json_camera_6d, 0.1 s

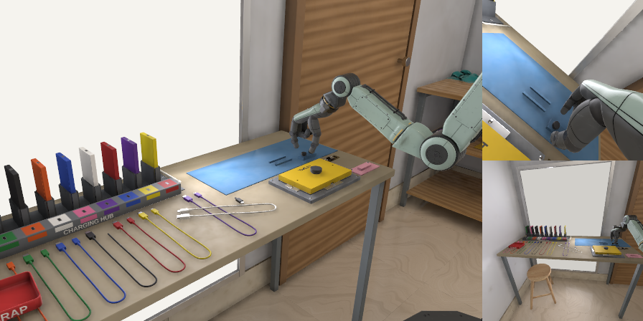R 218 -51 1484, -1 92 39, -74 -27 62, 27, tips 20 24 149, 20 88 150, 8 52 89, -13 48 80. Base. Camera 1388, 1 -92 -39
{"arm": {"position": [0.218, -0.051, 1.484], "rotation": [-0.673, 0.281, -0.684, -0.740, -0.273, 0.615], "gripper": 0.027, "thumb": [0.020, 0.024, 0.149], "index": [0.020, 0.088, 0.150], "middle": [0.008, 0.052, 0.089], "ring": [-0.013, 0.048, 0.080]}, "base": [0.000, 0.000, 0.000]}

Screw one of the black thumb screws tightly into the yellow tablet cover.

{"arm": {"position": [0.218, -0.047, 1.485], "rotation": [-0.673, 0.284, -0.683, -0.740, -0.278, 0.613], "gripper": 0.027, "thumb": [0.020, 0.024, 0.149], "index": [0.020, 0.087, 0.150], "middle": [0.008, 0.053, 0.089], "ring": [-0.013, 0.048, 0.080]}, "base": [0.000, 0.000, 0.000]}
